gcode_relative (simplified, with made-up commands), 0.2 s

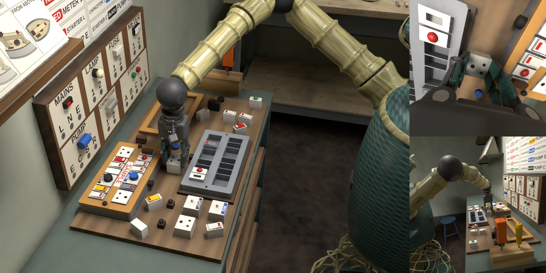R 721 42 72, 0 1 -100, 100 5 0, 43. Camera 329 1011 965, 23 -75 -62, -96 -29 -1

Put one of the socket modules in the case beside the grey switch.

G91 G1 X-2.5 Y-5.1 Z24.1 A0.0 B0.0 C-6.1 S30.4
